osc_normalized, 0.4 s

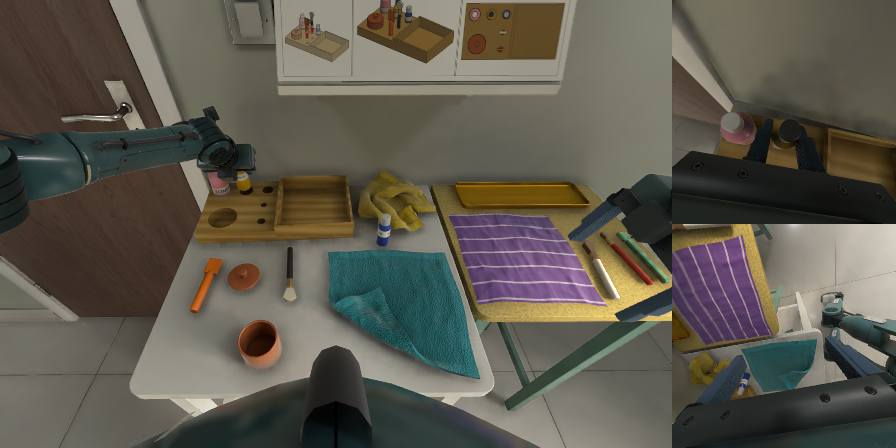R 348 -354 206, 9 17 -98, -100 0 -9, 110. L 722 233 98, 64 3 -76, 5 -100 1, 30. Base. Head 0 46. Camera 110 0 538, 70 0 -72, 0 -100 0

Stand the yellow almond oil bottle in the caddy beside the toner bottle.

[0.000, 0.000, 0.000, 0.000, 0.000, 0.000, -1.00, 0.007, -0.010, -0.070, 0.000, 0.000, 0.000, 0.53, 0.000, 0.000, 0.000, 0.000, 0.000]
